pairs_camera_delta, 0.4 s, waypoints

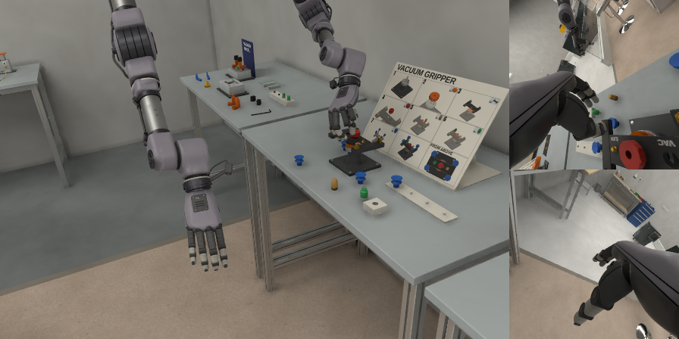R -90 181 973, 8 89 46, 23 43 -87, 96, tips 15 -12 123, 26 105 124, 5 106 125, -16 106 122, -40 102 103. L 274 -107 1254, 31 94 16, 69 -34 64, 41, tips 15 -19 124, 23 -75 125, 5 -75 125, -11 -40 66, -27 -37 60. Base. Camera 640, -8 -89 -46

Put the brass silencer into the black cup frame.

R: position x=+0 y=+0 z=+0 | L: position x=-26 y=+28 z=-33 rotation rx=-12.8 ry=-32.3 rz=-2.9 grip=+1 thumb thumb_x=+0 thumb_y=+0 thumb_z=+0 index index_x=+0 index_y=+0 index_z=+0 ring ring_x=+0 ring_y=+0 ring_z=+0 little little_x=+0 little_y=+0 little_z=+0 | base forward=+0 left=+0 turn_left=+0.0
